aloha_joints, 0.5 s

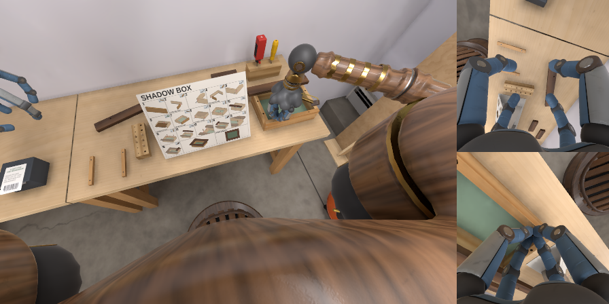R joints 78 78 -100 129 74 -89 -39, 501 -361 100, 0 0 -100, -2 100 0, 5, tips 0 -12 179, 13 0 180, 0 12 180, -13 0 180. L joints 80 98 -85 104 99 -92 -92, 595 530 304, 0 0 -100, 46 89 0, 88, tips 0 54 179, 53 0 179, 0 -54 179, -54 0 179. Torso joints 321. Base. Camera 94 -15 743, 41 -11 -91, -26 -97 0
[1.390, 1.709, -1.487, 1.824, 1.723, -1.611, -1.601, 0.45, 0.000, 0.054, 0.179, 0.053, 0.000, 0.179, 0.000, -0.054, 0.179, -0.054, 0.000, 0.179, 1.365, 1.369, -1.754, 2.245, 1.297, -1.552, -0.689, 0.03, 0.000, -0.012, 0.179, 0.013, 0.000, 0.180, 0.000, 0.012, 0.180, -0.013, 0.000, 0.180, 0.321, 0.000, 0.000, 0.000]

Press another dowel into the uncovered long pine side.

[1.390, 1.709, -1.487, 1.823, 1.723, -1.611, -1.601, 0.45, 0.000, 0.054, 0.179, 0.053, 0.000, 0.179, 0.000, -0.054, 0.179, -0.053, 0.000, 0.179, 1.364, 1.369, -1.754, 2.244, 1.297, -1.551, -0.689, 0.00, 0.000, 0.018, 0.158, -0.029, 0.000, 0.145, 0.000, -0.031, 0.144, 0.031, 0.000, 0.144, 0.321, 0.000, 0.000, 0.000]
